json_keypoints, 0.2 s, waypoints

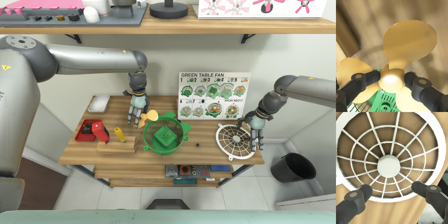R 491 -400 93, -8 15 -99, -96 -27 3, 50, tips 0 -35 145, 23 103 129, 0 33 147, -23 100 131. L 576 142 144, -9 6 -99, 87 -48 -10, 29, tips 0 24 145, 23 -77 145, 0 -22 146, -23 -78 145. Base. Head 0 50. Camera 133 -1 700, 64 0 -77, 0 -100 0
{"right": {"points": [499.9, -417.3, 211.4, 524.4, -390.3, 91.9, 457.2, -409.2, 94.2], "thumb": [0.0, -34.6, 144.7], "index": [23.0, 102.5, 129.3], "middle": [0.0, 32.9, 146.9], "ring": [-23.0, 100.1, 131.5]}, "left": {"points": [585.8, 134.8, 263.3, 596.7, 130.0, 141.4, 554.3, 153.4, 146.4], "thumb": [0.0, 24.3, 144.5], "index": [23.0, -77.0, 144.9], "middle": [0.0, -22.1, 146.1], "ring": [-23.0, -78.1, 144.8]}, "base": [0.0, 0.0, 0.000], "head": [0.001, 0.874]}

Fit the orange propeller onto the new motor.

{"right": {"points": [500.6, -416.5, 211.7, 525.1, -389.9, 92.0, 457.8, -409.3, 94.4], "thumb": [0.0, -35.0, 144.8], "index": [23.0, 102.6, 129.3], "middle": [0.0, 33.1, 146.9], "ring": [-23.0, 102.5, 129.2]}, "left": {"points": [553.4, 90.8, 265.9, 558.4, 88.2, 144.8, 528.2, 105.0, 148.2], "thumb": [0.0, 13.1, 141.2], "index": [23.0, -77.2, 144.7], "middle": [0.0, -4.1, 140.1], "ring": [-23.0, -78.0, 144.9]}, "base": [0.1, 0.7, 0.000]}
